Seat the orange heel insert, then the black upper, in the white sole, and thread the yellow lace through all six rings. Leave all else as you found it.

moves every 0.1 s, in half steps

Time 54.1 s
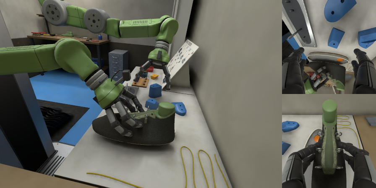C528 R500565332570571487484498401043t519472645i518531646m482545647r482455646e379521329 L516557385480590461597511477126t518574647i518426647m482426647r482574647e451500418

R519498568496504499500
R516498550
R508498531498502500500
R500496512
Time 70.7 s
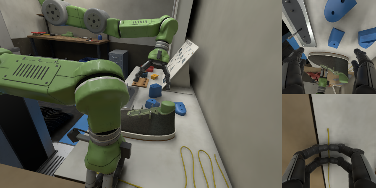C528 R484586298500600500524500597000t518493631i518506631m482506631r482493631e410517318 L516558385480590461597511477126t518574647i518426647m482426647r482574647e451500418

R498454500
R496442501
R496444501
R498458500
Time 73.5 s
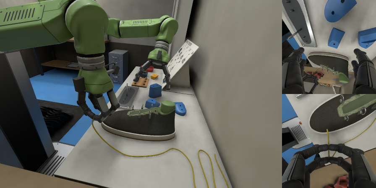C528 R472561329505600500582496443000t518493631i518506631m482506631r482493631e393505328 L515557385480590460597511477126t518574647i518426647m482426647r482574647e451500418

R491496536503564493500
R494498534504562491500
R500500531506562489500
R504502530508562486500
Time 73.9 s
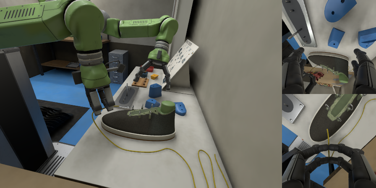C528 R472561336511599499548494412000t518493631i518506631m482506631r482493631e389504329 L515557385480590460597511477126t518574647i518426647m482426647r482574647e451500418

R502504530507562484500
R502504530507562484500
R503504528507560484500
R506508523505552483500
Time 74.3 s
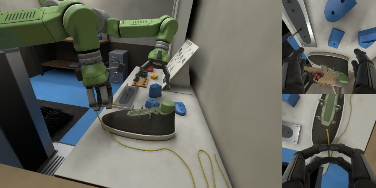C528 R473562341520598497510495401000t518494631i518506631m482506631r482493631e385505330 L515557385480590460597511477126t518574647i518426647m482426647r482574647e451500418

R507510517505542485500
R504508509504524489500
hold
Re507550503
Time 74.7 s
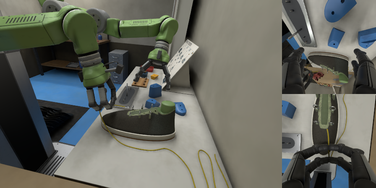C528 R475564343527596495490498401000t518494631i518506631m482506631r482493631e382506330 L516557385480590460597511477126t518574647i518426647m482426647r482574647e451500418

R498498500500500500500
hold
hold
hold
R502508500501508494500e498516500 Le502498500
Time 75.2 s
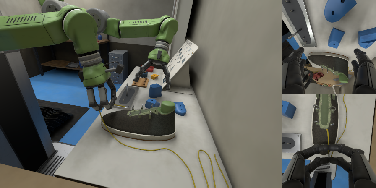C528 R475564343527596495489498401000t518494631i518506631m482506631r482493631e383506330 L516557385480590460597511477126t518574647i518426647m482426647r482574647e451500418

R508518500502516487500
R508518500502516489500
R504510501502510491500
R500504500
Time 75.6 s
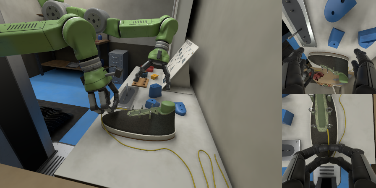C528 R477567344533594493480500402000t518494631i518506631m482506631r482493631e381510330 L516557385480590460597511477126t518574647i518426647m482426647r482574647e451500418

R498500498500502498500
R500498498
hold
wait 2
R502504500500504500500
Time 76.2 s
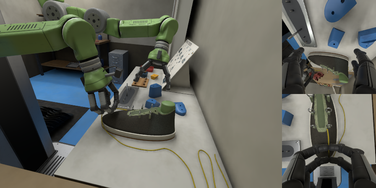C528 R477567343533594493479500402000t518494631i518506631m482506631r482493631e381510330 L516557385480590460597511477126t518574647i518426647m482426647r482574647e451500418

R506510497500508500500
R509512496500508500500
R511510496500506500500
R516502497
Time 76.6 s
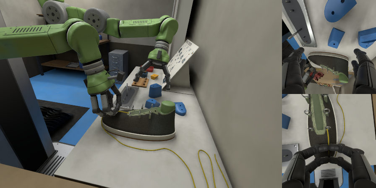C528 R479569343533594491474500403000t518494631i518506631m482506631r482493631e384510330 L516557385480590460597511477126t518574647i518426647m482426647r482574647e451500418

R518500497
R522496496
R523496494
R521496494
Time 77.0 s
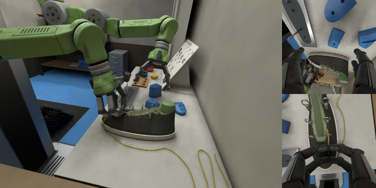C528 R484569342533594491474500403000t518494631i518506631m482506631r482493631e388510331 L516557385480590460597511477126t518574647i518426647m482426647r482574647e451500418

R515498495
R508496498
R502498500
hold
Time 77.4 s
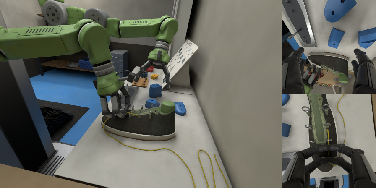C528 R487569341533594491474500403000t518494631i518506631m482506631r482493631e390510331 L516557385480590460597511477126t518574647i518426647m482426647r482574647e451500418

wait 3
Rt500507495i500489493m500489493r500511493
Rt500501497i500496496m500496496r500505496
Rt500496499i500504499m500504499r500497499
Rt500494499i500507499m500507499r500494499
Rt500494501i500508500m500507500r500493500
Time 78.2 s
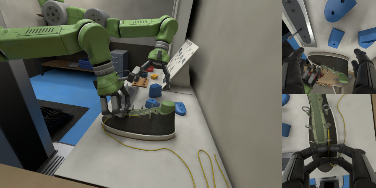C528 R487569341533594491474500403002t518490630i518509630m482509630r482491630e390510331 L516557385480590460597511477126t518574647i518426647m482426647r482574647e451500418

Ri500505501
Rt500499500m500501500r500498500
hold
hold
Ri500499500
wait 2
R499494496506502487500
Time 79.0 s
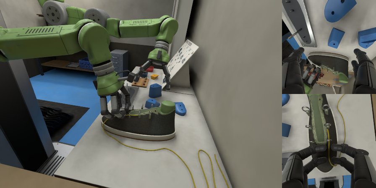C528 R487569341533594491474500403010t518487630i518513631m482513630r482487631e390510331 L516557385480590460597511477126t518574647i518426647m482426647r482574647e451500418

R502488491514504475500
R504484487519506464500
R506482487524508455500
R506482487525508452500
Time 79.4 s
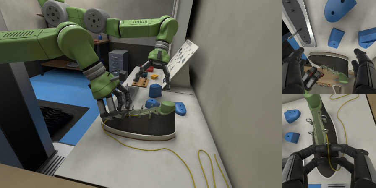C528 R489566340554584501472519406010t518487630i518513631m482513630r482487630e378514328 L515557385480590460597511477126t518574647i518426647m482426647r482574647e451500418

R508482486525506452500
R510482486523506451500
R510484486524508453500
R516488487517506462500
